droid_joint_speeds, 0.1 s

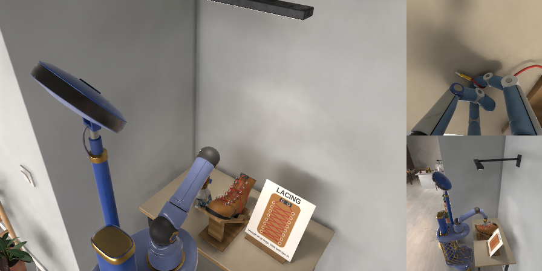R joints 0 56 26 100 141 -35 -20, 501 158 800, -1 -1 -100, -35 -94 1, 11, tips 0 25 103, 7 4 133, -7 4 133. Torso joints 580. Base. Camera -517 -618 2174, 65 50 -57, 62 -79 2

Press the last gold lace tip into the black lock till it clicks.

[0.01, 0.00, 0.02, -0.05, 0.02, -0.05, -0.03, 0.91, 0.000, -0.053, 0.014, 0.050, 0.030, 0.000, -0.040, 0.019, 0.000, 0.000, 0.000, 0.000, 0.00]
